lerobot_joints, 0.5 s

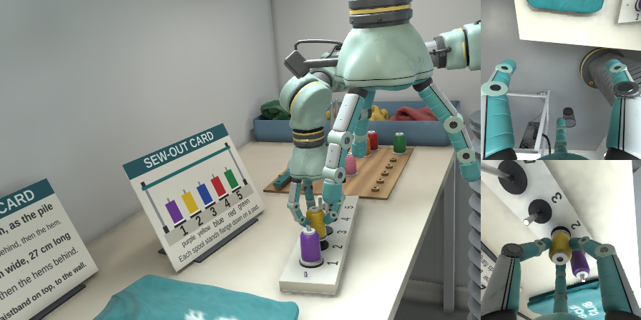R joints 85 23 -89 88 -129 108 122, 536 -95 88, -1 0 -100, 3 100 0, 32, tips 0 -25 146, 20 11 146, -20 11 146. L joints 116 42 -99 73 -121 130 -105, 554 320 321, 0 0 -100, 0 -100 0, 142, tips 0 82 147, 71 -41 147, -71 -41 147. Torso joints 320. Camera 753 822 506, -9 -95 -29, -99 12 -11
{"right_j1.pos": 84.9, "right_j2.pos": 23.3, "right_j3.pos": -88.8, "right_j4.pos": 87.9, "right_j5.pos": -129.3, "right_j6.pos": 108.2, "right_j7.pos": 122.0, "right_grip.pos": 22, "right_thumb_x.pos": 0.0, "right_thumb_y.pos": -25.2, "right_thumb_z.pos": 146.1, "right_index_x.pos": 20.4, "right_index_y.pos": 11.0, "right_index_z.pos": 146.1, "right_middle_x.pos": -20.4, "right_middle_y.pos": 11.4, "right_middle_z.pos": 145.8, "left_j1.pos": 115.6, "left_j2.pos": 41.7, "left_j3.pos": -98.5, "left_j4.pos": 73.5, "left_j5.pos": -121.2, "left_j6.pos": 130.1, "left_j7.pos": -104.8, "left_grip.pos": 100, "left_thumb_x.pos": 0.0, "left_thumb_y.pos": 82.0, "left_thumb_z.pos": 146.6, "left_index_x.pos": 71.1, "left_index_y.pos": -41.0, "left_index_z.pos": 146.5, "left_middle_x.pos": -71.1, "left_middle_y.pos": -41.1, "left_middle_z.pos": 146.5, "t1.pos": 320.4}

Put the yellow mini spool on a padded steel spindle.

{"right_j1.pos": 83.3, "right_j2.pos": 23.3, "right_j3.pos": -89.0, "right_j4.pos": 87.7, "right_j5.pos": -130.1, "right_j6.pos": 106.8, "right_j7.pos": 122.5, "right_grip.pos": 12, "right_thumb_x.pos": 0.0, "right_thumb_y.pos": -16.1, "right_thumb_z.pos": 142.1, "right_index_x.pos": 12.4, "right_index_y.pos": 4.0, "right_index_z.pos": 142.1, "right_middle_x.pos": -11.4, "right_middle_y.pos": 6.4, "right_middle_z.pos": 142.8, "left_j1.pos": 115.6, "left_j2.pos": 41.8, "left_j3.pos": -98.5, "left_j4.pos": 73.5, "left_j5.pos": -121.2, "left_j6.pos": 130.1, "left_j7.pos": -104.8, "left_grip.pos": 100, "left_thumb_x.pos": 0.0, "left_thumb_y.pos": 82.0, "left_thumb_z.pos": 146.6, "left_index_x.pos": 71.1, "left_index_y.pos": -41.0, "left_index_z.pos": 146.5, "left_middle_x.pos": -71.1, "left_middle_y.pos": -41.1, "left_middle_z.pos": 146.5, "t1.pos": 320.5}
